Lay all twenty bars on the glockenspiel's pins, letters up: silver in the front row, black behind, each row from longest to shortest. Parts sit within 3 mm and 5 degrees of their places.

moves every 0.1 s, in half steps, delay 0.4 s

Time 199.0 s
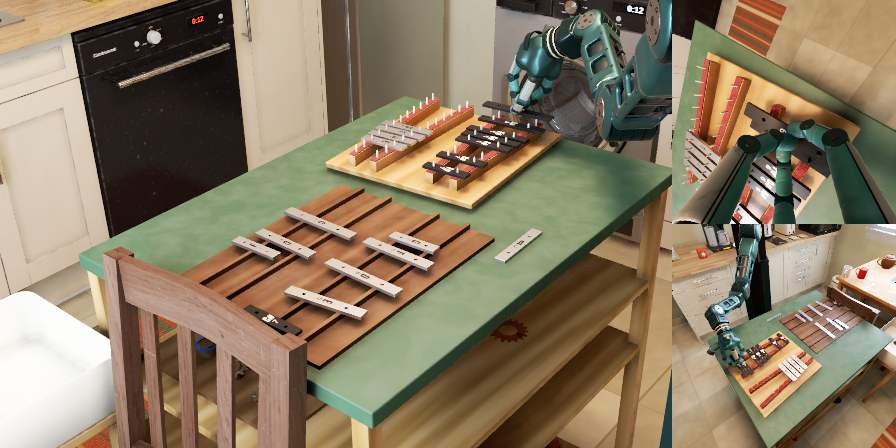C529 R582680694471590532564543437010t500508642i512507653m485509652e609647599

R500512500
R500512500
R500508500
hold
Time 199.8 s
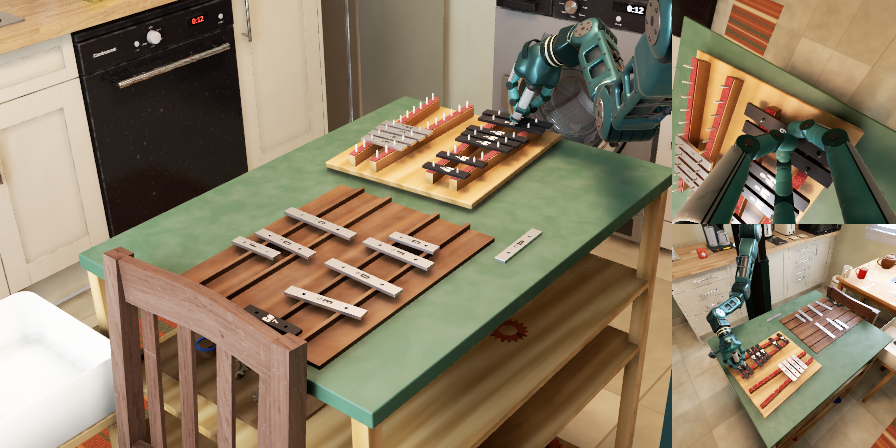C529 R582684694471590532564543436010t500509642i512507653m485509652e608648599

Rt500475508i503502498m500500498
Rt500472509i508505500m495503500
Rt500480505i509505500m494503500
Rt500490502i507504501
Ri503502501
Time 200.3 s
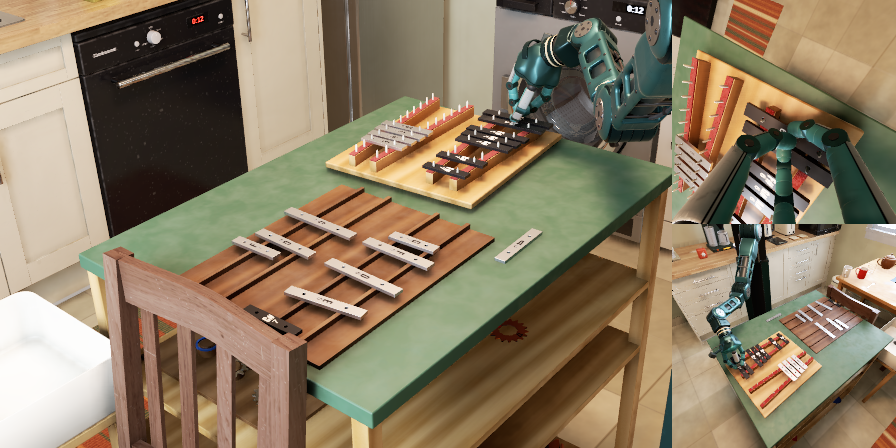C529 R582684694471590532564543436008t500506644i512507653m485509652e608648599

Ri500500501
Rm498501501
hold
R497492497503496500500
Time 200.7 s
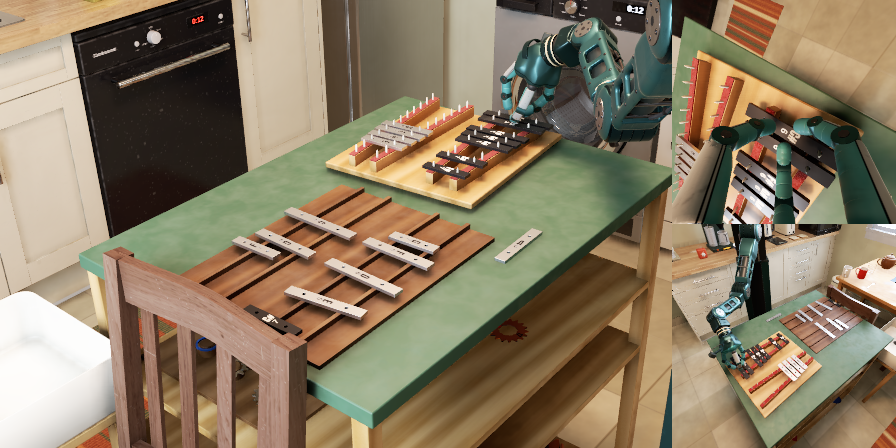C529 R582684694471590532564543436027t500479653i520512652m481511652e608647599

R493478496510492498500m497502502
R482462487518486495500m499501501
R469454469526476489500m501500500
R453460444535464483500
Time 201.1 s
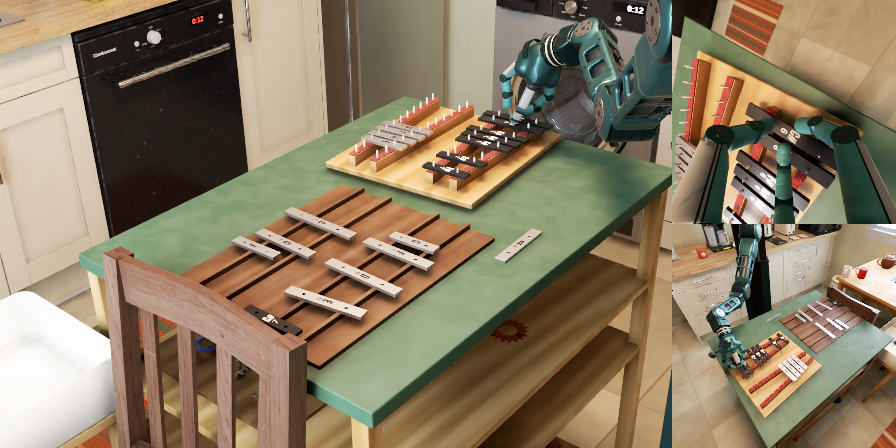C529 R582683694471590532564543436029t500477652i520512653m481511652e608647599

R442478418538454475500
R434492400542448465500
R434498397549444458500
R435502401553442453500
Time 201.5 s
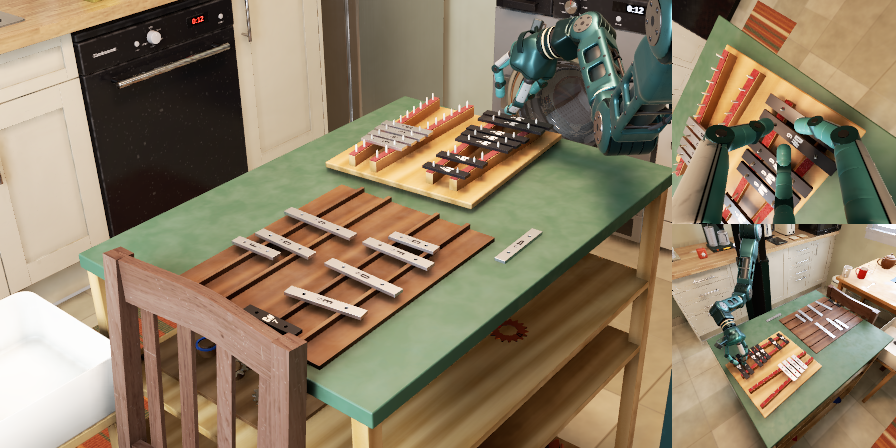C529 R578676691471587540572547450031t500477652i520512653m479512653e607652595

R440502408556444450500
R445504415557444449500
R449506422557444449500
R452506427556444450500
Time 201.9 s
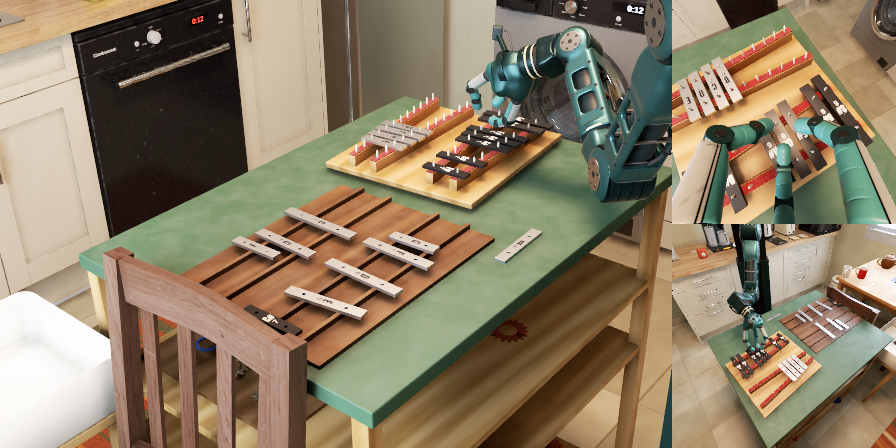C529 R563673669474576560595531502030t500477652i520512653m480512653e603664579

R454502432556444450500
R451494435557442452500
R450488439558440453500
R449484440557440455500
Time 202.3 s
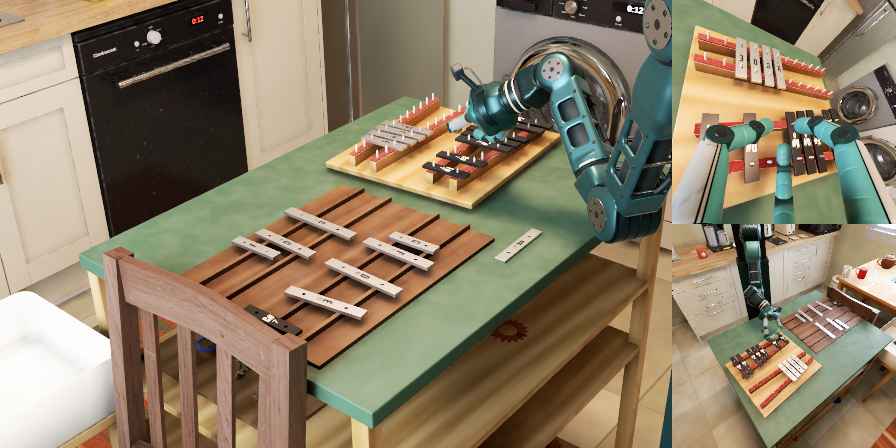C529 R552673652471556578588484545030t500477652i520512653m480512653e600671562

R446480440557440457500
R444480439559440459500
R443480438559440459500
R443484435559438459500
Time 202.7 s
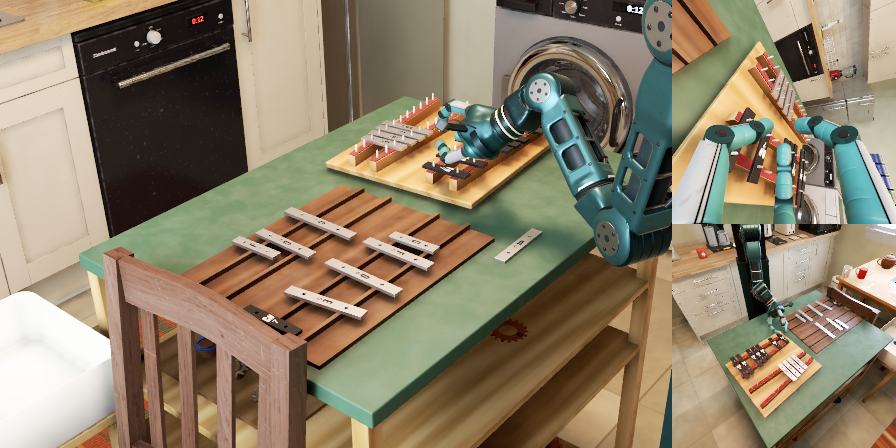C529 R541671638452535581549435557030t500477652i520512653m480512653e600674551

R443486432559438459500
R447488431557438460500
R448490429557438460500
R451496429557438460500
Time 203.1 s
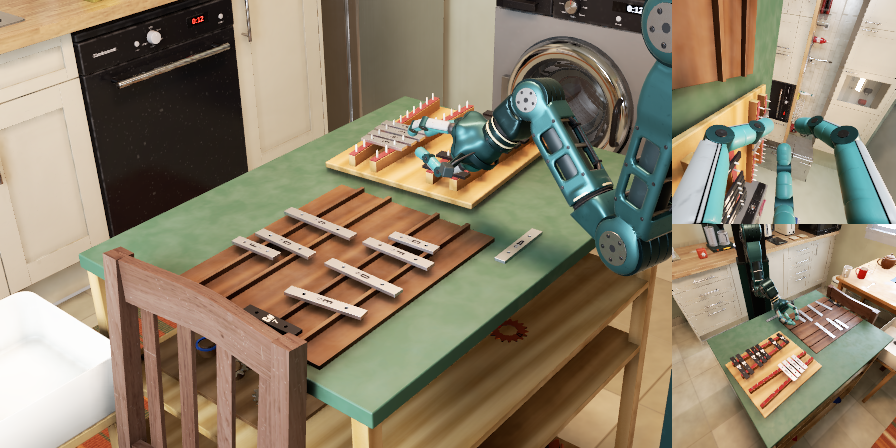C529 R528666624427521565502405533030t500477652i520512653m480512653e600675547

R454502429559436459500
R458510430557436457500
R462516431556438459500
R465522431556438456500
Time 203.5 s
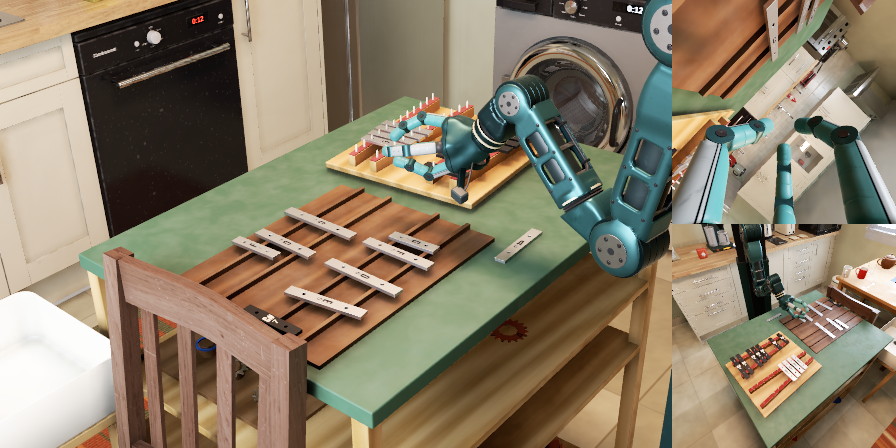C529 R516664608410524535468407482030t500477652i520512653m480512653e598675546

R464524432556436456500
R463522434556436459500
R460518434557438460500
R454514429559438462500
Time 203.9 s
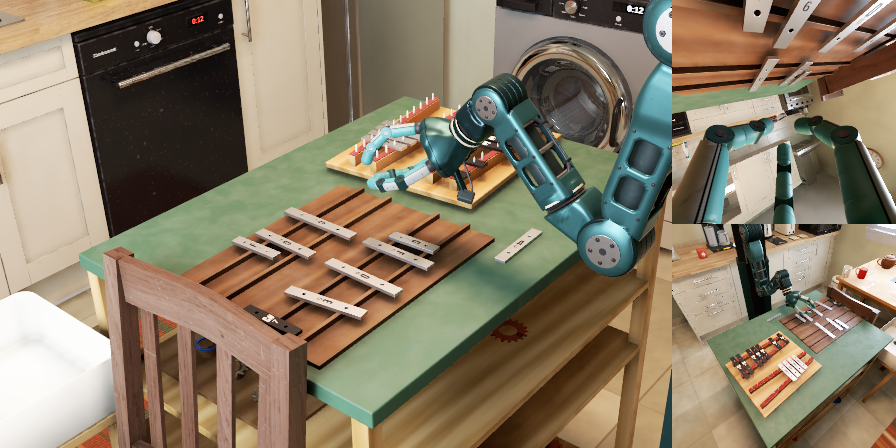C529 R507667592411545506464438431030t500477652i520512653m480512653e593674546

R445506424559436464500
R436502418559436467500
R427500410557440470500
R423500403553444475500
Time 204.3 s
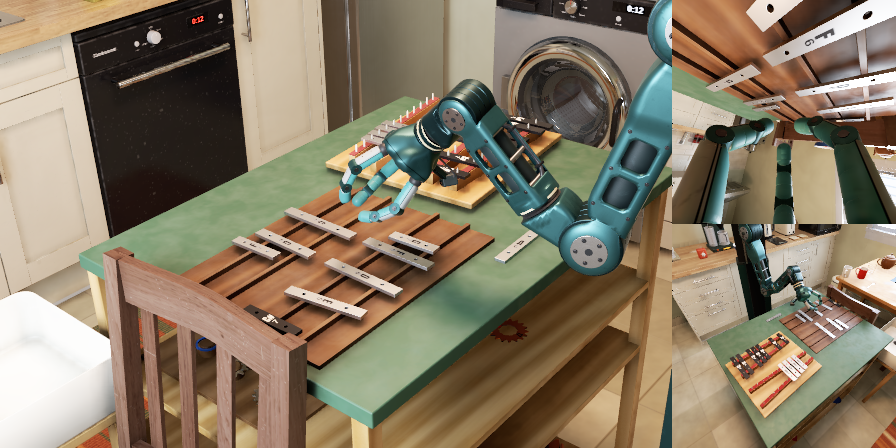C529 R499672577430571493492483402030t500477652i520512653m480512653e585673545

R423500401547450481500
R427506405540456485500
R433514413536462487500
R448530426528470487500
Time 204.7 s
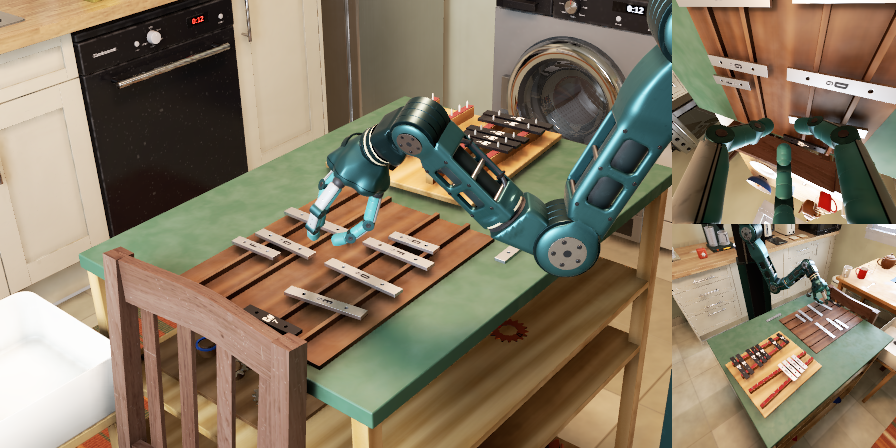C529 R485673558452588501538521410030t500477652i520512653m480512653e573669539

R469544445521478486500
R485550465514484488500
R495542482509490490500
R501528493505494494500
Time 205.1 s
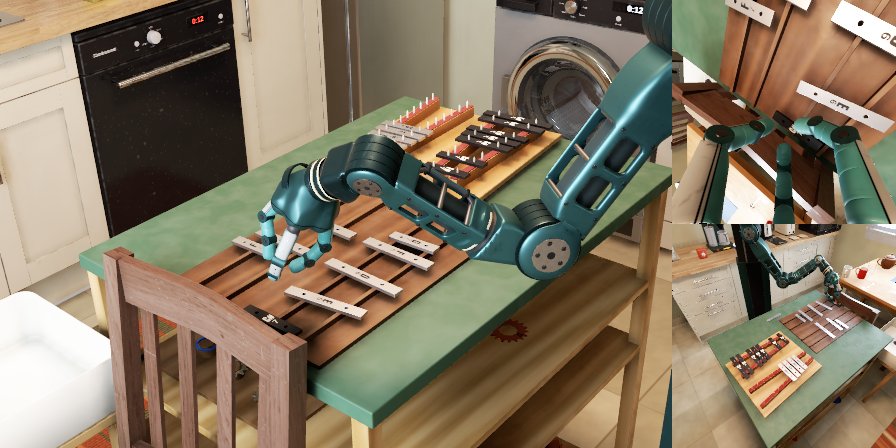C529 R472675541461591513565538434030t500477652i520512653m480512653e562663529

R503512497
hold
hold
hold
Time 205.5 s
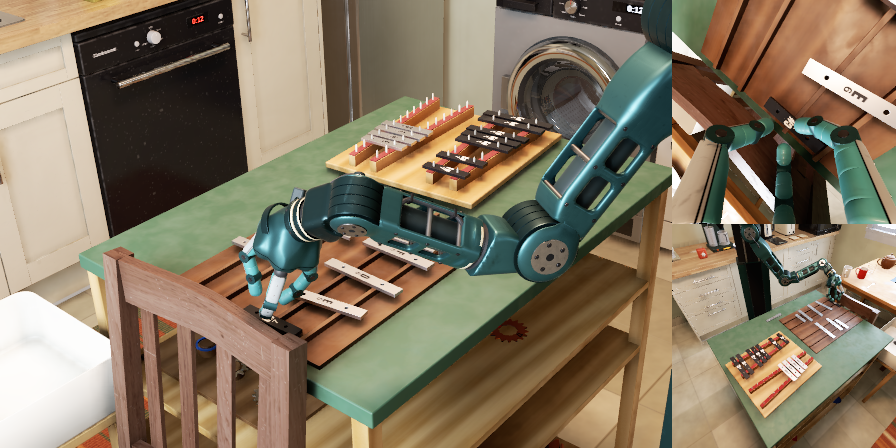C529 R467685532468593521577538448030t500477652i520512653m480512653e560661525

R500512503499502499500
R500522503
R501522501
R500518500
R500510500
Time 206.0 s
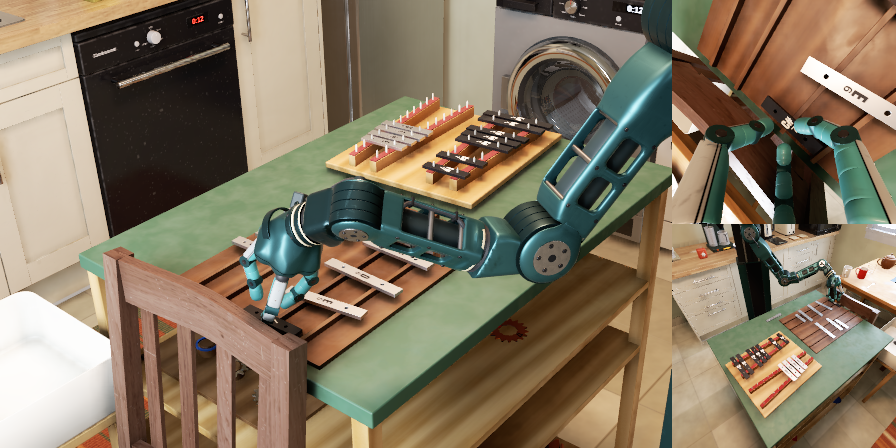C529 R468686532468593520577538449030t500477652i520512653m480512653e560661525

hold
hold
Rt500505500i495497500m505497500
hold
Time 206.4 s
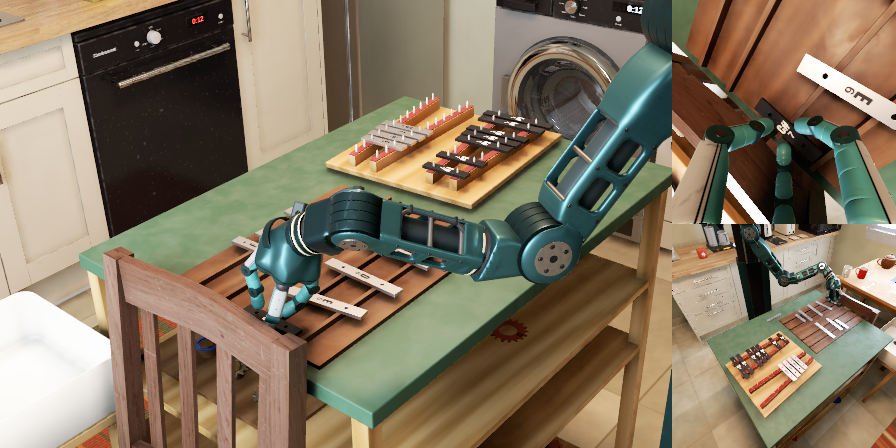C529 R468690532469593520577537448030t500477652i520512653m480512653e561662525

Rt500505500i495497500m505497500
Rt500505500i494497499m505497499
Rt500505500i495497499m505497499
Rt500505500i499499500m505497500
Rt500505500m501500500
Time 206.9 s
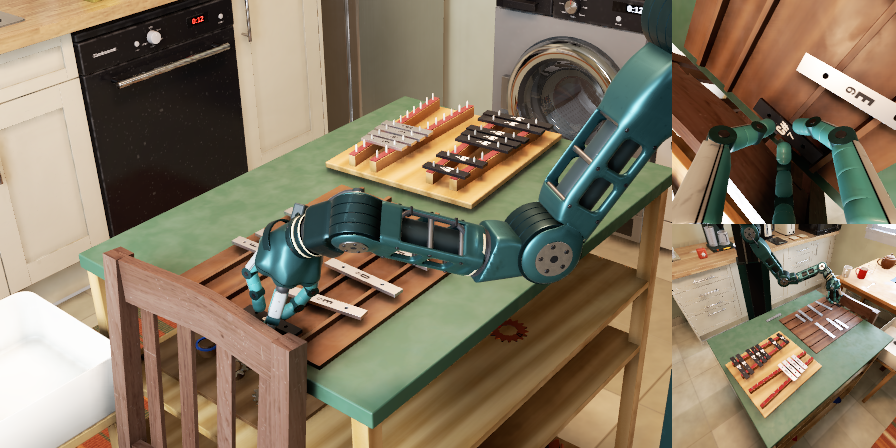C529 R468691532469593520577537448023t500480652i517510653m483510653e561662525

R500502500t500505500
Rt500505500
Rt500505500m500500499
Rt500505500
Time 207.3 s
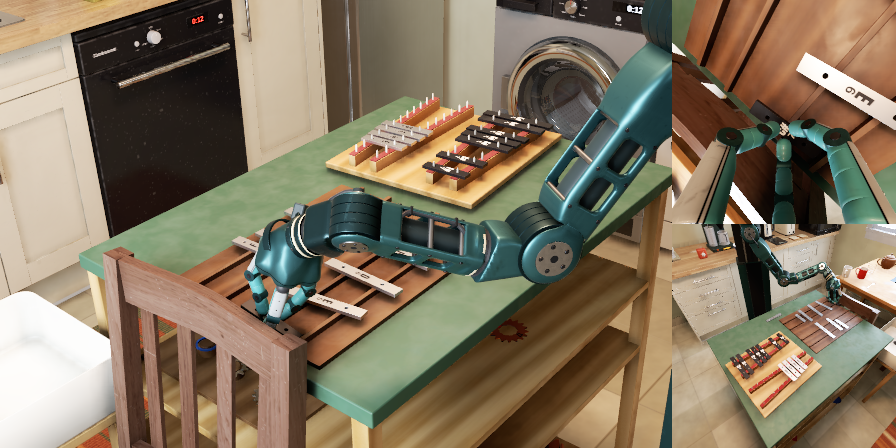C529 R468691532469593520577537448014t500486652i514508653m486508653e561662525

Rt500504497i493496496m508495496
Rt500509494i484491491m517490491
Rt500514490i476486484m525486484
Rt500513491i474485482m527485482
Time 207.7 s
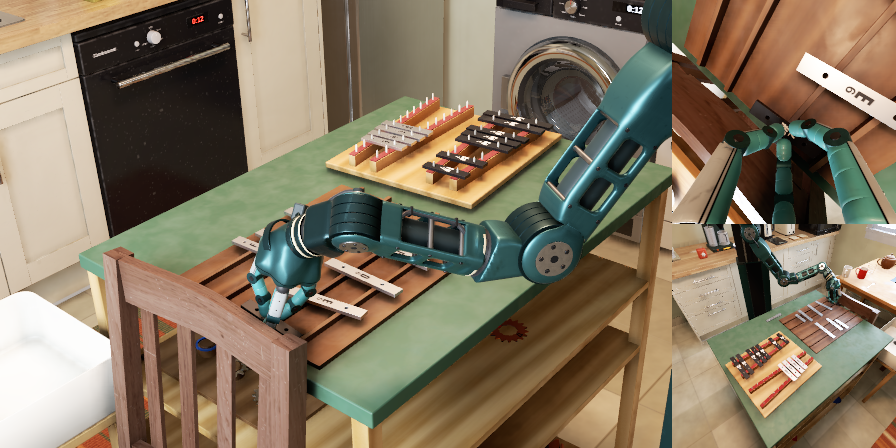C529 R468691532469593520577537448010t500491653i514508653m486508653e561662525

Rt500508494
Rt500502498
Rt500499501
hold
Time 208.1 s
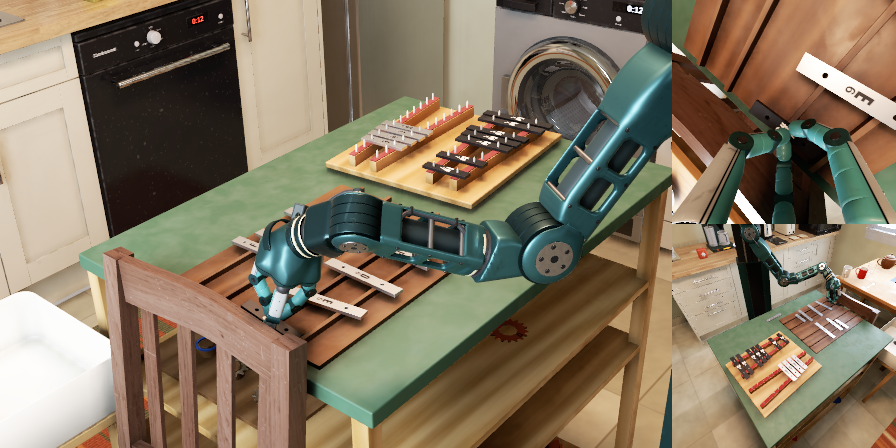C529 R468691532469593520577537448006t500502647i513508653m486508653e561662525

hold
hold
hold
R502484504
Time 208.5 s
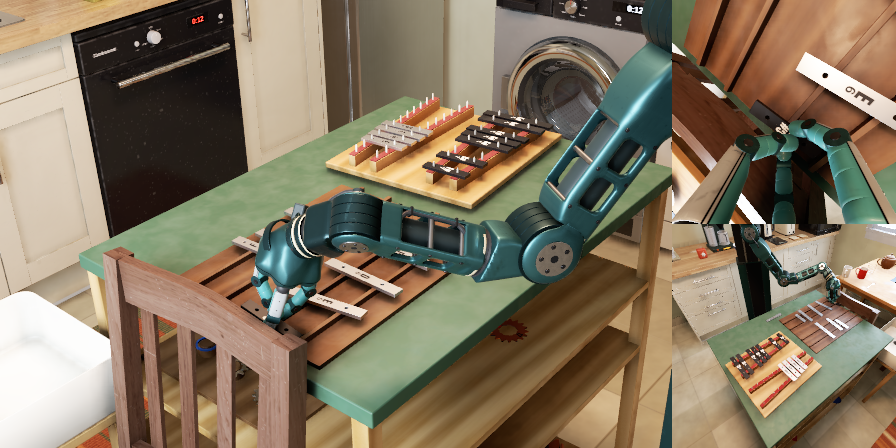C529 R468691532469593520577537448011t500509642i513508653m486508653e561662525

R505470510500502500500
R514462529497510500500
R528464552497520500500m527484481
R544476577496534499500
R553488594494548497500
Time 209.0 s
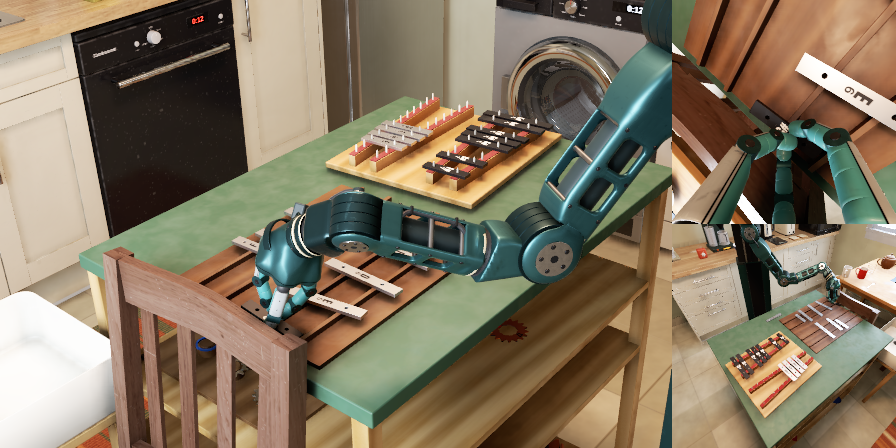C529 R468690532469593520577537448010t500508643i513508653m486508653e561662525

R555496601493558499500
R555498603493564499500
R556500605491570498500
R555498603491572498500
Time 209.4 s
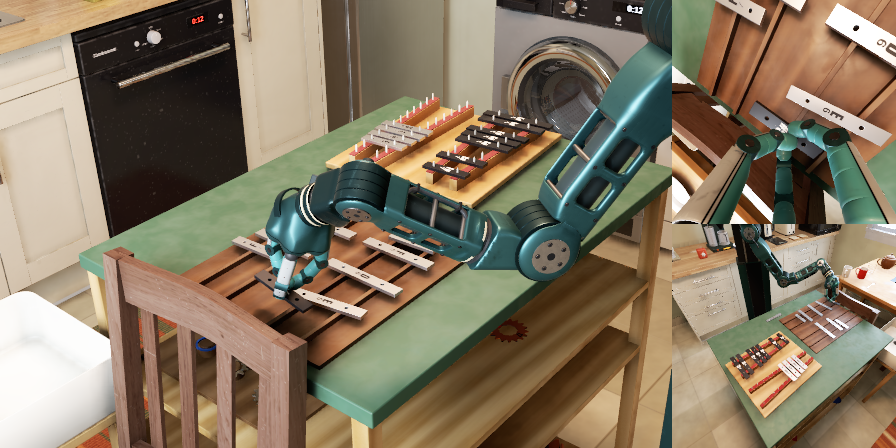C529 R472683540471593522571536439010t500508643i513507653m486508653e561663528

R555498603491572498500
R555498603491572498500
R558500606491570498500
R556500605493566496500
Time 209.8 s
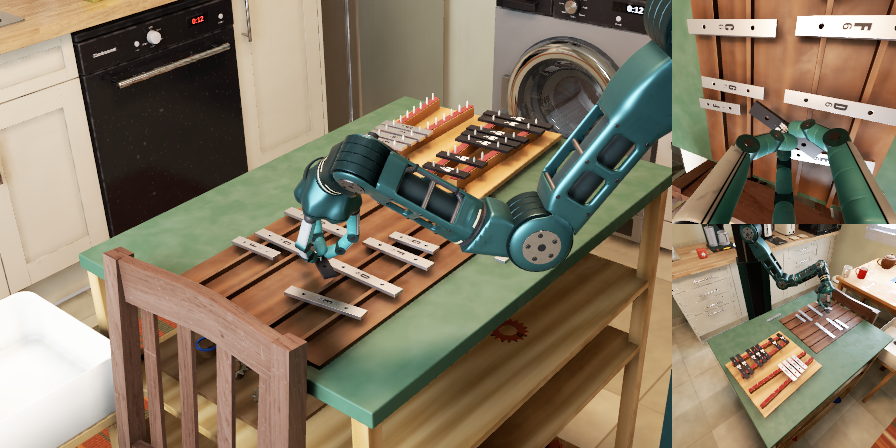C529 R486682565484595526532530410010t500508643i513507653m486508653e560662535

R553502599494558497500
R549504590496548499500
R541512574496536499500
R530520557496524499500
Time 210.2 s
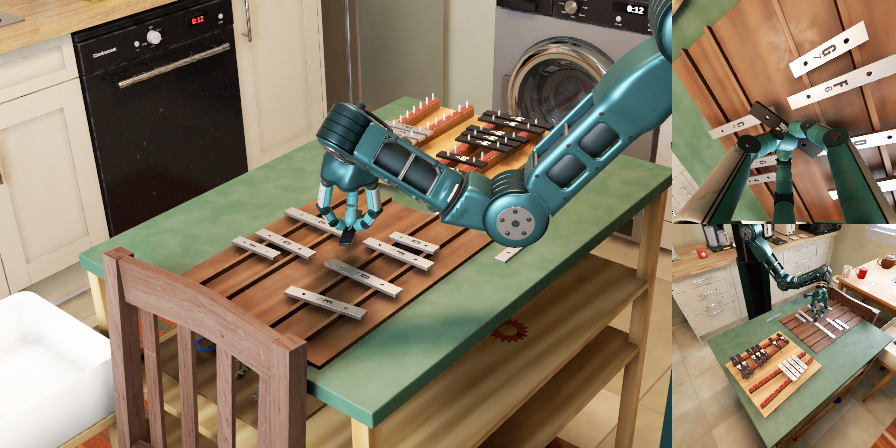C529 R499682587499597524482523404010t500508643i513507653m486508653e555658545

R519528533499514499500
R509528514500506500500
R501518501
R500506500
